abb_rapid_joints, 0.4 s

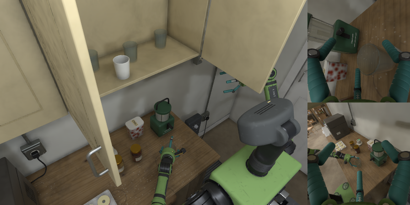R joints 22 54 29 105 -63 86 -51, 445 -318 508, 50 84 -21, 85 -43 31, 102. L joints 17 23 -50 95 -149 21 -34, 508 -48 102, 61 -70 -37, -78 -43 -47, 102. Torso joints 929. Camera -23 464 1166, 59 -42 -69, -58 -81 0
T_ROB_R: MoveAbsJ [22.2,53.8,29.0,104.7,-63.3,86.3,-51.3], vmax, fine, tool0;
T_ROB_R: g_MoveTo 101.9;
T_ROB_L: MoveAbsJ [17.1,22.7,-50.2,95.0,-149.1,20.9,-33.7], vmax, fine, tool0;
T_ROB_L: g_MoveTo 101.7;
Set_torso [928.8];

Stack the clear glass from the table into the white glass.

T_ROB_R: MoveAbsJ [22.2,53.8,29.0,104.6,-63.3,86.4,-51.4], vmax, fine, tool0;
T_ROB_R: g_MoveTo 102.0;
T_ROB_L: MoveAbsJ [17.8,21.5,-51.1,92.2,-148.7,19.4,-34.5], vmax, fine, tool0;
T_ROB_L: g_MoveTo 61.7;
